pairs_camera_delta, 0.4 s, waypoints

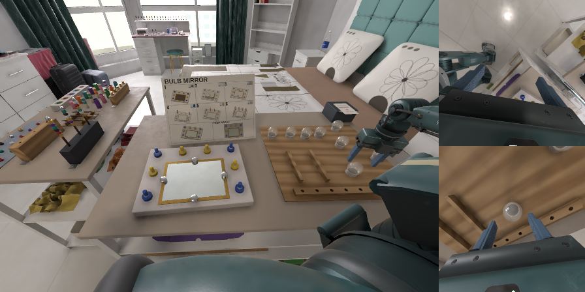R 517 52 599, -1 72 69, 95 22 -22, 66. L -413 161 183, 0 74 67, -50 -58 64, 110. Base. Head -26 42. Camera 1328, 0 -74 -67

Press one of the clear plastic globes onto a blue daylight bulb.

R: position x=+5 y=+15 z=+20 rotation rx=+0.0 ry=+0.1 rz=+0.3 | L: position x=+0 y=+0 z=+0 rotation rx=+0.4 ry=+0.4 rz=-0.4 | base forward=+0 left=+0 turn_left=+0.0
